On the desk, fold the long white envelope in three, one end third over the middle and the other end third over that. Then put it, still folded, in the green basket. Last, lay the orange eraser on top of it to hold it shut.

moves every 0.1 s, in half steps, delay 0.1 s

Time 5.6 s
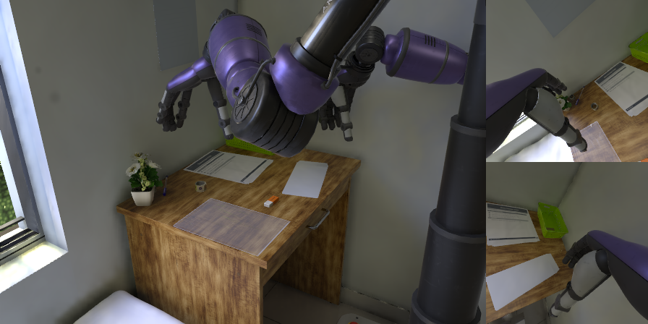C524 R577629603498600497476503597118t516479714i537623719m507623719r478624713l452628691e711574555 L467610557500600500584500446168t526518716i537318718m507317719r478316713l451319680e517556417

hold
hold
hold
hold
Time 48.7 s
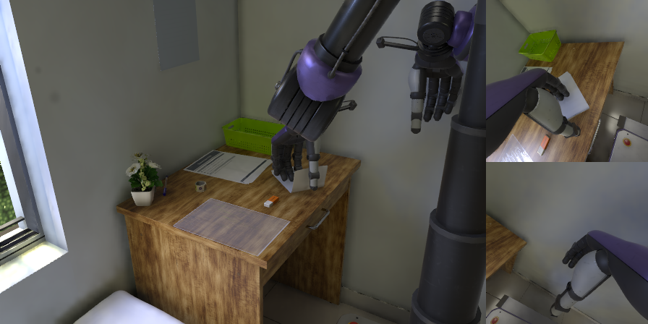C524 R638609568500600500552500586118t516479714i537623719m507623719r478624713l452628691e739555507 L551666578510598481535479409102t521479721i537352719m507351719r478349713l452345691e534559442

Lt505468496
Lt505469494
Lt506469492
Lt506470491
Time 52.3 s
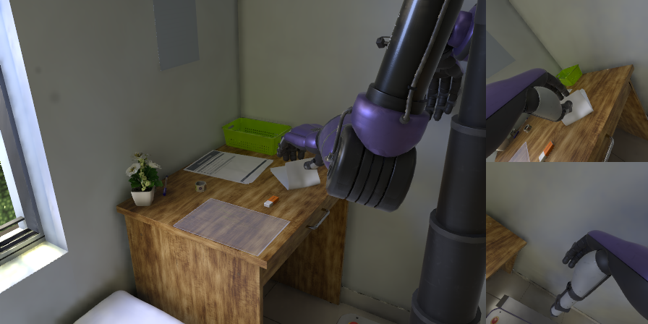C524 R638610568500600500551500586118t516479714i537623719m507623719r478624713l452628691e739555507 L552656575488592538533540414028t534405707i537350719m507350719r478349713l452345691e553574399

hold
hold
Lt498512505
Lt497523508
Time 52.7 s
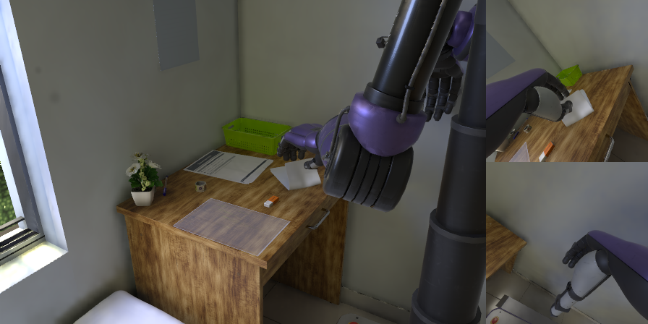C524 R638609568500600500551500586118t516479714i537623719m507623719r478624713l452628691e739555507 L552656574488592538533540414029t534405707i537350719m507350719r478349713l452345691e552574399

Lt497523507
Lt498521505
Lt497520503
Lt497519503
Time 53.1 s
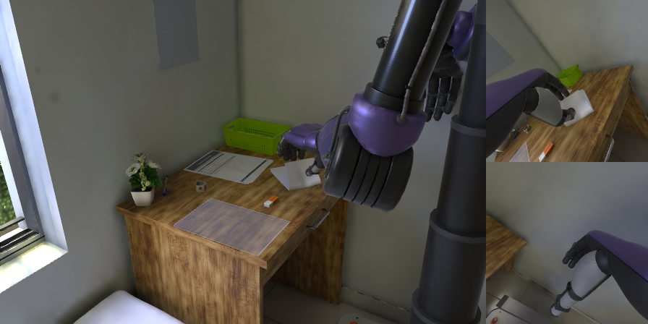C524 R638610568500600500551500586118t516479714i537623719m507623719r478624713l452628691e739555507 L552656574488592538533540414056t530432715i537350719m507350719r478349713l452345691e552574399

hold
hold
hold
L500482506495500497500t500501500
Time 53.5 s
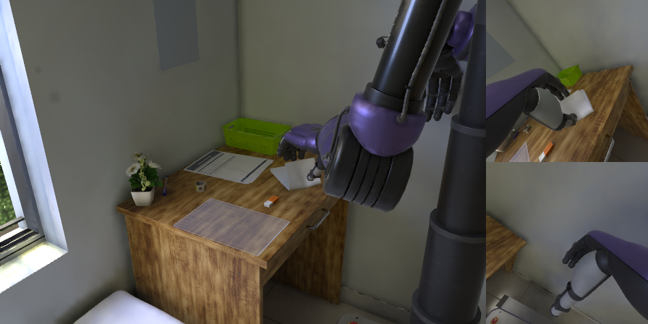C524 R638610568500600500551500586118t516479714i537623719m507623719r478624713l452628691e739555507 L552656574488592538533540414072t528448718i537350719m507350719r478349713l452345691e552574399

L496466516488500495500
L489470534477502492500
L487486548468504489500
L485500554463504486500
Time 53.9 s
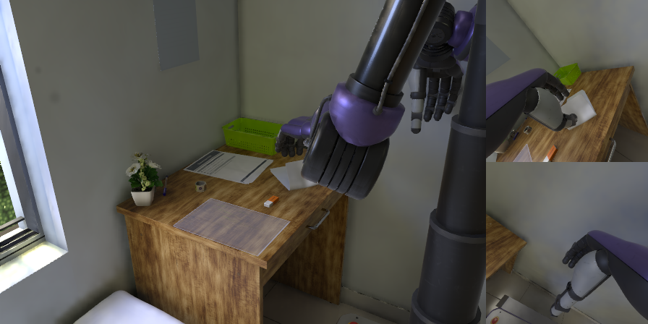C524 R638609567500600500551500586118t516479714i537623719m507623719r478624713l452628691e739555507 L551652579492596527534528410073t528449718i537350719m507350719r478349713l452345691e545571406

L487514554463504486500
L490524545469504488500
L495530524483502492500e482468580
L498532507e498486536
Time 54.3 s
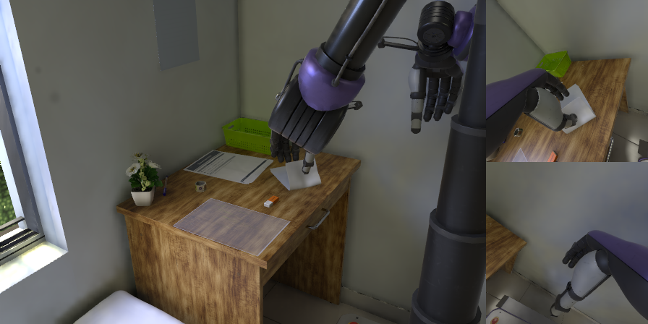C524 R638610568500600500551500586118t516479714i537623719m507623719r478624713l452628691e739555507 L549658587502600501533500406073t528449718i537350719m507350719r478349713l452345691e534562434

L499536498e508500512
L501536498e513502509
L503538497
L504534499502502501500
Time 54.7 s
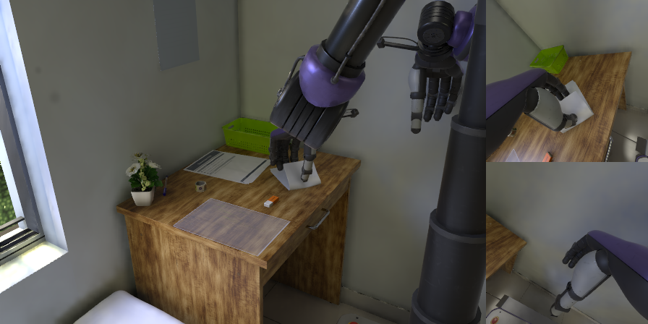C524 R638609568500600500552500586118t516479714i537623719m507623719r478624713l452628691e739555507 L548666588502600500533499406073t528449718i537350719m507350719r478349713l452345691e535561438

L503528497502506501500
L505518494502516501500
L507516490502532501500
L507516488502544499500
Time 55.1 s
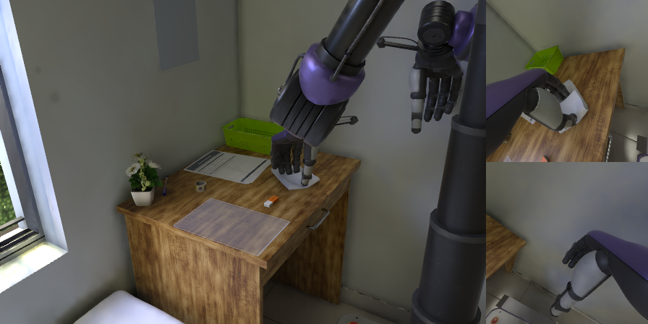C524 R638609567500600500552500586118t516479714i537623719m507623719r478624713l452628691e739555507 L549670588502600501523500403072t527448717i537350719m507350719r478349713l452345691e535560439

L506514486501548498500
L506514484499548498500e425432549
L504514484499544498500e438434553
L501514483499538496500e462450547
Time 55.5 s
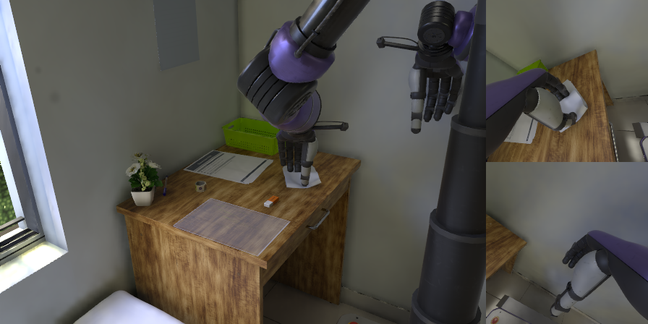C524 R638609567500600500551500586118t516479714i537623719m507623719r478624713l452628691e739555507 L552670587500600500486500401068t529444717i537350719m507349719r478349713l452345691e520550444

L503514482498536494500e479460544
L505514482499536496500
L503514482497536497500
L504512484498536499500
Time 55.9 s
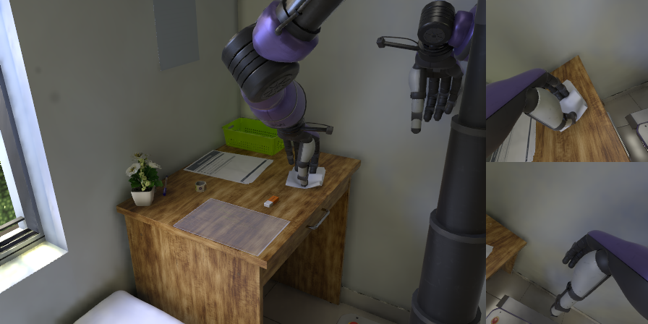C524 R638609568500600500551500586118t516479714i537623719m507623719r478624713l452628691e739555507 L553670586501600500459501409067t530443716i537350719m507349719r478349713l452345691e513541451

L504512484498536499500
L506514486498538499500
L506514486498542499500
L510514485498548499500
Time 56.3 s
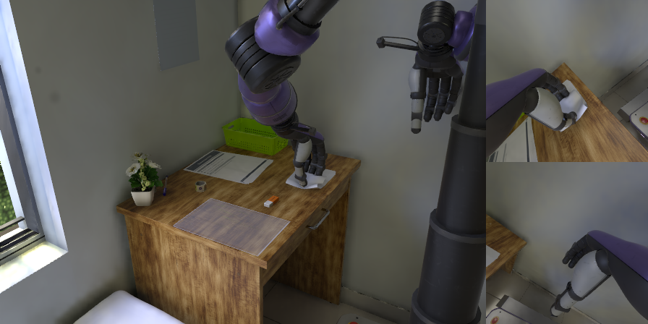C524 R638609567500600500551500586118t516479714i537623719m507623719r478624713l452628691e739555507 L554670584502600500434501425067t530443716i537350719m507349719r478349713l452345691e514538457

L510512485498550501500
L510512485496548501500
L509510487496538501500t498506501
L507510488498526501500
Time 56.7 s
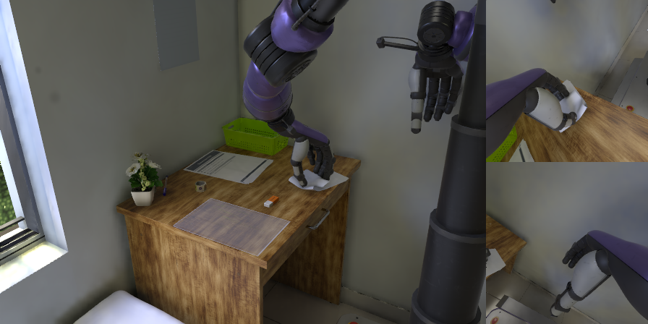C524 R638609567500600500551500586118t516479714i537623719m507623719r478624713l452628691e739555507 L556670582502600499411501455068t529444716i537350719m507350719r478349713l452345691e523538468

L504510491498514501500
hold
Lm500498501
hold
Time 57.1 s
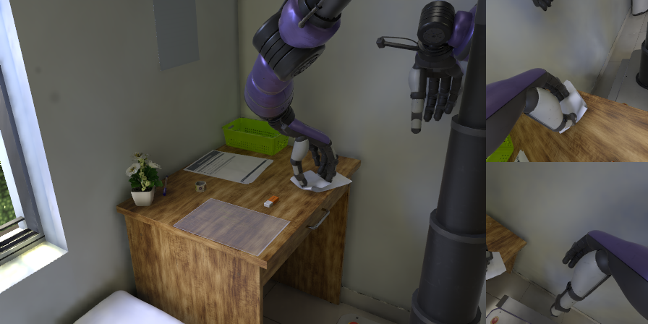C524 R638609568500600500552500586118t516479714i537623719m507623719r478624713l452628691e739555507 L557670582501600498407500463070t528446716i537350719m507351719r478349713l452345691e528536473

L498508494m500497501
L498494494m501496502e520488527
L498476494m501495502e499484517
L498454499m500498501e485480506
L499438498500498500500t501501501m500502499e475478501
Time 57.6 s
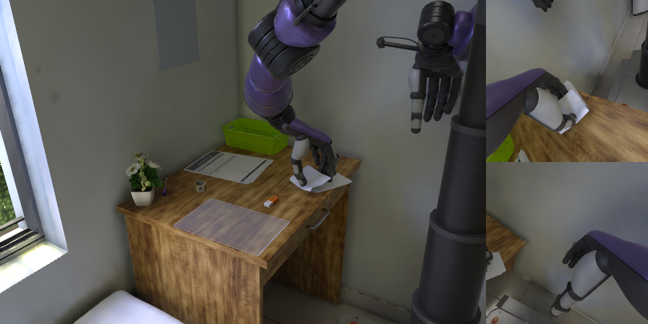C524 R638610568500600500551500586118t516479714i537623719m507623719r478624713l452628691e739555507 L557668581501600498407500463073t527448717i537350719m508347721r478349713l452345691e525535472

L499436498500486500500
L497446497499470498500m500503499
L494466493499458496500
L495484491501452496500
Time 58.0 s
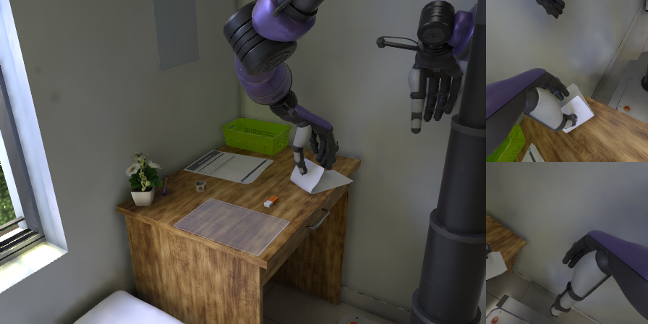C524 R638610568500600500552500586118t516479714i537623719m507623719r478624713l452628691e739555506 L556656581499600498413499452073t528449718i537350719m508349720r478349713l452345691e511531463

L497494490501450498500e481518449
L500494492501452498500e497534447
L502494491501456498500e517552443
L501498489502458499500e531562441
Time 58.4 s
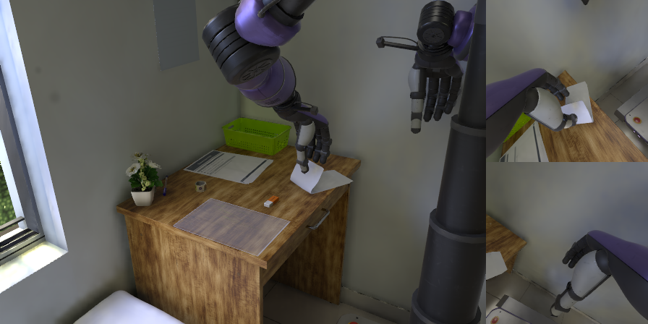C524 R638609568500600500552500586118t516479714i537623719m507623719r478624713l452628691e739555507 L555653580501600498437499422073t528449718i537350719m507350720r478349713l452345691e504533450

L501498489502456499500e533556449
L503500489500454500500
L506500492501454502500
L506500492501452504500
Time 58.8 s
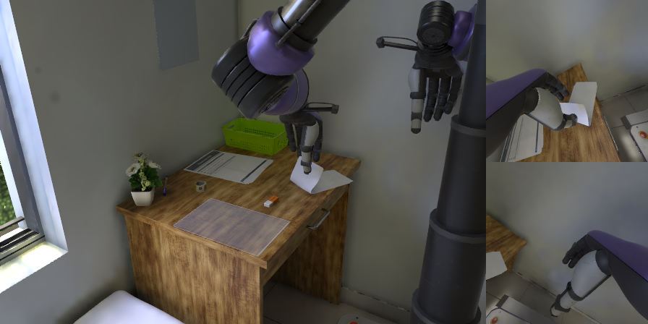C524 R638609568500600500552500586118t516479714i537623719m507623719r478624713l452628691e739555507 L554653579503600499469500405073t528449718i537350719m507350720r478349713l452345691e510546436

L504500491501450504500
L502500491501450504500
L502500491501452504500
L504504493499452504500
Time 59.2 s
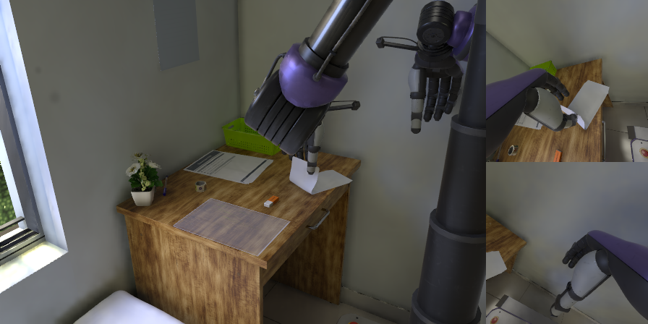C524 R638609568500600500552500586118t516479714i537623719m507623719r478624713l452628691e739555506 L554652578504600501509501400073t528449718i537350719m507350720r478349713l452345691e525560425

L502512491497454505500e574532512
L504524493497464505500e560520520
L501536496497476505500e546512522
L503542497499488504500e528504523
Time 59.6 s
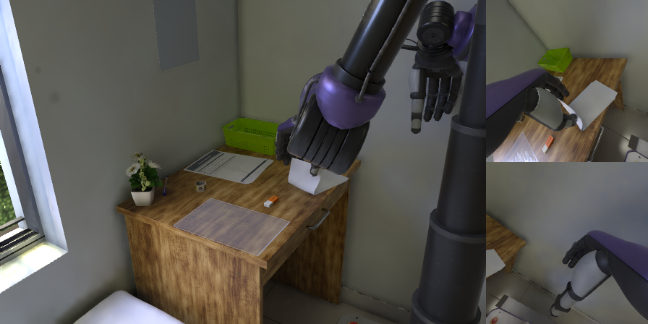C524 R638609568500600500552500586118t516479714i537623719m507623719r478624713l452628691e739555506 L553655576504600502542500409073t528449718i537350719m507350720r478349713l452345691e542568423

L501542498
L503540497
L503538497
L501538498
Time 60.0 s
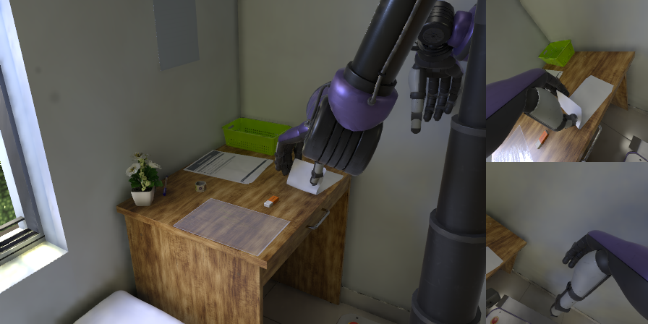C524 R638609568500600500552500586118t516479714i537623719m507623719r478624713l452628691e739555507 L553664576502600501547500412073t528449718i537350719m507350720r478349713l452345691e548570425

L501534498501504502500
L499522496501514502500
L496516493500526500500
L491516490502540499500e415468510
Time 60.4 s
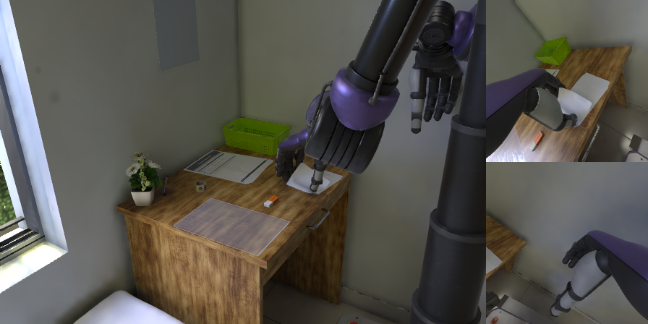C524 R638609568500600500551500586118t516479714i537623719m507623719r478624713l452628691e739555507 L554669577502600501543500410073t528449718i537350719m507350719r478349713l452345691e548569426

L488516487502548499500e396454516
L483516486499552498500e391444526
L483516486501552498500e394434537
L485516486501548496500e403428545
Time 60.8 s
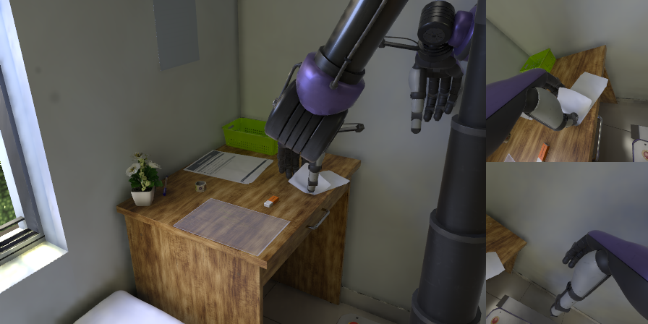C524 R638609568500600500551500586118t516479714i537623719m507623719r478624713l452628691e739555507 L553670576501600500509500400071t532447717i537350719m507350719r478348713l452345691e529561428

L483516484499544496500e423432550
L483516484499542496500e448446549
L487516485499540496500e466456547
L491514484499538496500e476458553
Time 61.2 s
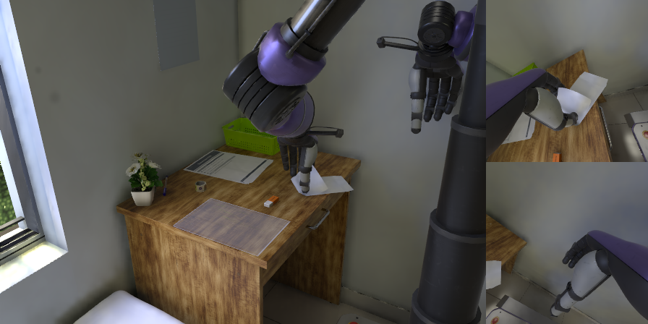C524 R638610568500600500551500586118t516479714i537623719m507623719r478624713l452628691e739555507 L550670575501600500473500404070t532446717i537350719m507349719r478348713l452345691e513549435

L490514486498536499500e485462554
L486514487498536499500e501476554
L488514489498540499500e520490553
L490514486498542499500e535500554
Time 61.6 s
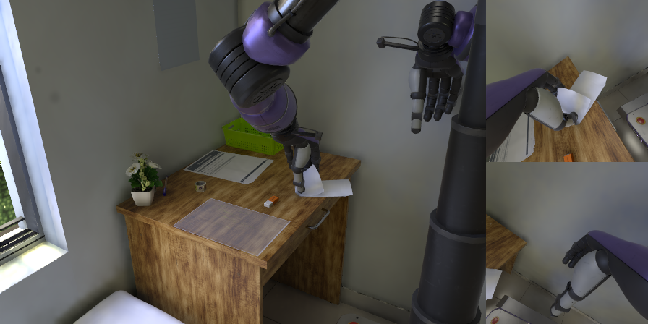C524 R638610568500600500551500586118t516479714i537623719m507623719r478624713l452628691e739555507 L549670574501600500447500415069t532445717i537350719m507349719r478348713l452345691e507540443

L490514488498544501500
L490514488498548501500
L490514488498550501500
L490514488496550501500
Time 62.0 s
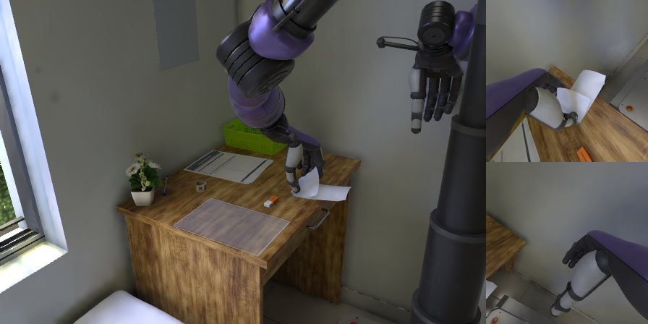C524 R638609568500600500551500586118t516479714i537623719m507623719r478624713l452628691e739555507 L547670573501600500421501439069t532444717i537350719m507349719r478348713l452345691e511539452

L491512490496546501500
L493512492497534503500
L495510491497520503500
L497510490499508502500
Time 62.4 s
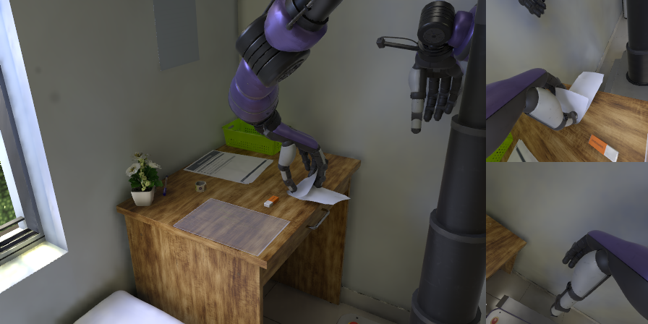C524 R638609568500600500552500586118t516479714i537623719m507623719r478624713l452628691e739555506 L546670572502600499405501469067t532443716i537350719m507350719r478348713l452345691e520536466

hold
hold
hold
hold
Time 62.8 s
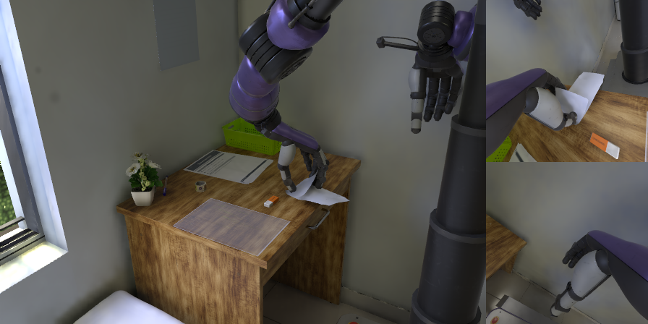C524 R638609567500600500552500586118t516479714i537623719m507623719r478624713l452628691e739555506 L546670572501600499404501472068t530444717i537350719m507350719r478348713l452345691e521536467

L493508492501502496500
L491504490503502489500
L493502490504500484500
L497500488502500485500
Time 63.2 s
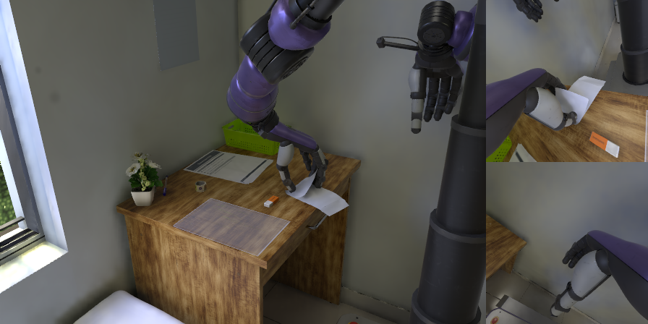C524 R638609568500600500552500586118t516479714i537623719m507623719r478624713l452628691e739555506 L545669572505600500404505473067t530443716i537350719m507350719r478348713l452345691e522536468

hold
hold
L504502491501500502500t498507501
L504502491
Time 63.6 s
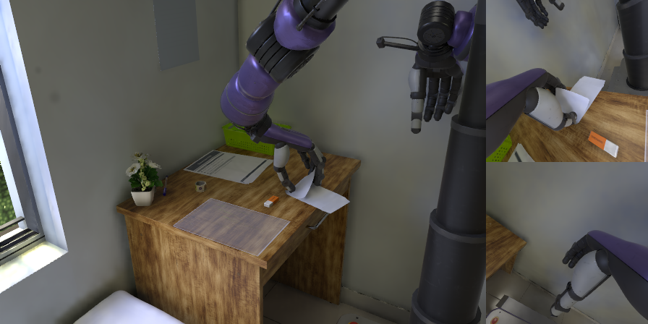C524 R638609568500600500552500586118t516479714i537623719m507623719r478624713l452628691e739555506 L544669572512599500405512473067t530443716i537350719m507350719r478348713l452345691e525536470

hold
hold
Lt498511502i500494500m500493500r500492500l500497499
Lt498512502i500496501m500484501r500484499l501486495
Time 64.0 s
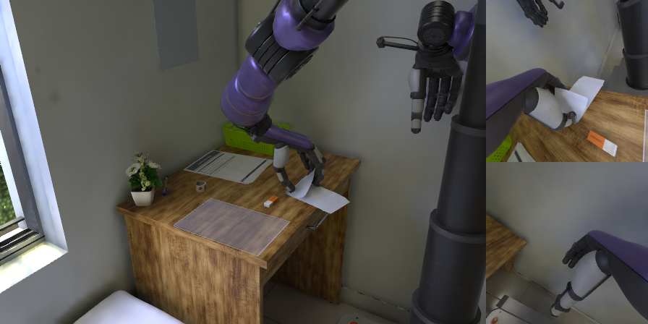C524 R638609568500600500551500586118t516479714i537623719m507623719r478624713l452628691e739555507 L544669571512599500405511472066t529442715i537350719m507350719r478348713l452345691e524536470

Lt498514502m500484500r500484499
Lt499508502i500498501m500484500r500488499l500487495
Lt499505502i500496500m500487499r500493500l498491496
Li500496500r500495500l498492496
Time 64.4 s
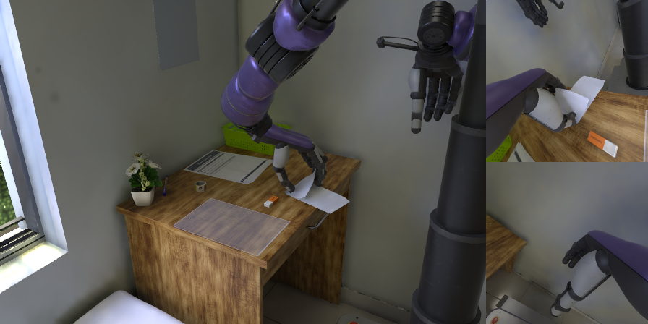C524 R638609568500600500552500586118t516479714i537623719m507623719r478624713l452628691e739555506 L544669571512599500405512472079t529444715i537345720m507332720r478330712l453331686e524536470

Li500496500r500495501
Lt499508503m500499500
Lt500509502i500497500
Lt500511502i500497501r500499500
